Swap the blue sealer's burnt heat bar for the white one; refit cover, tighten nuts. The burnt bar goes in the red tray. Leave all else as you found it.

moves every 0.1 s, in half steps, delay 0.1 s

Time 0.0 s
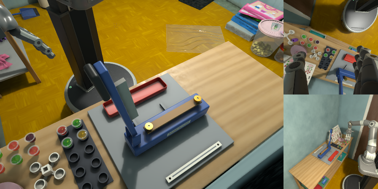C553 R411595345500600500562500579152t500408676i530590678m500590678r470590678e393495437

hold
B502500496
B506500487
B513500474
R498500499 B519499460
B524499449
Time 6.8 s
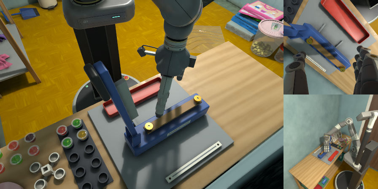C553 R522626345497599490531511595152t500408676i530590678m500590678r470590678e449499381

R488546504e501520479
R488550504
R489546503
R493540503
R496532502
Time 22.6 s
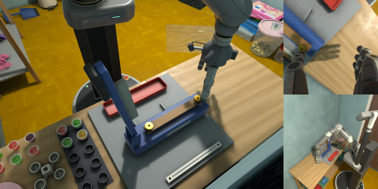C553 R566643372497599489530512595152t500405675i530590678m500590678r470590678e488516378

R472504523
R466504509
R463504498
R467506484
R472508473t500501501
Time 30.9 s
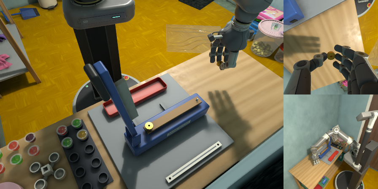C553 R587640395500600505491495599022t500478675i530519677m500523678r470519677e500526380

R500582500
R498570499499498497500
R498556499
R498544499
R500530500
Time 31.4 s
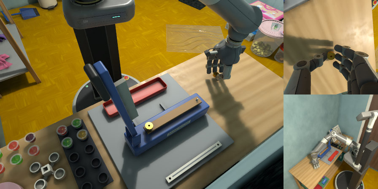C553 R588661397499600505487495599022t500478675i530519677m500523678r470519677e506538378

R500518500
R500508500
R498502499
hold
hold
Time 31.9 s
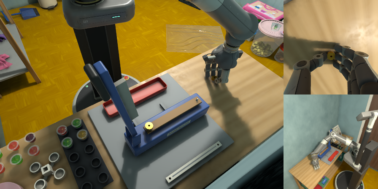C553 R588665397500600505487495599022t500478675i530519677m500523678r470519677e508541378

Rt500502500m500497499
Rt500499500m500499500
Rt500498500i500502500m500501500r500502500
Rt500497500i500503500m500503500r500503500
Rt500496500i500505500m500504500r500505500
Rt500492500i500508500m500507499r500508500
Rt500490501i500508501m500505500r500508501
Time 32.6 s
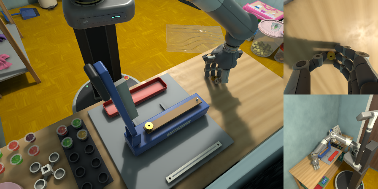C553 R588665397500600505487495599027t500476675i530522677m500526679r470522677e508541378

Rt500490501
Rt500492501i500504501r500504501
Rt500493501
R500494500
R500480500
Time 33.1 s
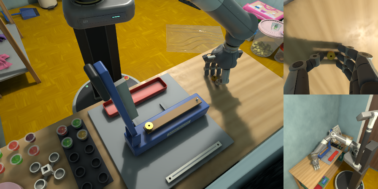C553 R588665397500600505487495599042t500466676i530530678m500531678r470530678e508541378

R500460500t500501500
R500440500t500504500
R500422500e477460502
R497408501
R482408487501502503500
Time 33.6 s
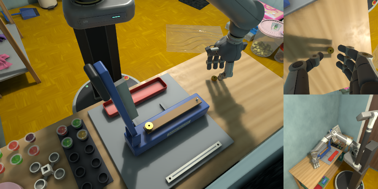C553 R588652397500600505487495599042t500465676i530530678m500531678r470530678e504533379

R460424470500504504500
R440450453501504506500
R426478440501504506500
R420494436500504504500e438478476
R420500436500504504500e438482476
